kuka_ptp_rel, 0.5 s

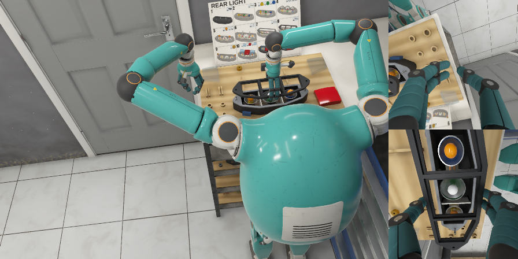R joints 110 38 -78 105 101 -85 -92, 391 14 998, 1 1 -100, -100 -2 -1, 100, tips 0 -58 146, 12 59 147, -12 59 147. L joints 140 92 -125 116 -67 79 109, 391 340 1042, -2 0 -100, 34 94 0, 13, tips 0 15 146, 12 -14 147, -12 -15 147. Torso joints 467. Base. Camera -637 251 2099, 61 7 -79, -5 -99 -12

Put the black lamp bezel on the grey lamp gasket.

R: PTP_REL {A1 -0.18, A2 0.14, A3 -0.03, A4 1.30, A5 -0.29, A6 0.27, A7 1.11}
R: GRIP(85.2)
L: PTP_REL {A1 0.08, A2 0.11, A3 0.01, A4 0.16, A5 -0.04, A6 0.05, A7 0.10}
L: GRIP(12.5)
